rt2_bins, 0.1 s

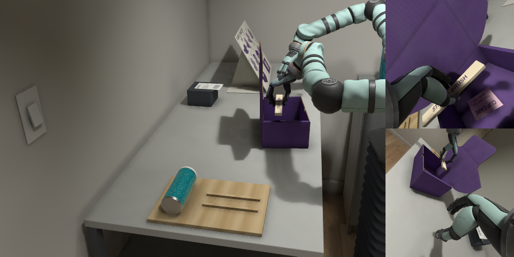R 448 -422 122, 14 8 -99, 63 77 15, 50, tips 12 8 105, 18 71 105, 4 70 105. L 492 -113 134, 0 1 -100, -100 9 0, 19, tips 14 -23 105, 18 -55 106, 3 -56 105. Base. Camera 570 1243 666, 15 -89 -42, -99 -15 -5

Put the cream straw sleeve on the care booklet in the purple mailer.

0 128 128 128 128 128 128 98 128 128 128 128 128 128 128 128 128 129 120 127 128 128 128 239 128 128 128 128 128 128 128 128 128 128 128 128
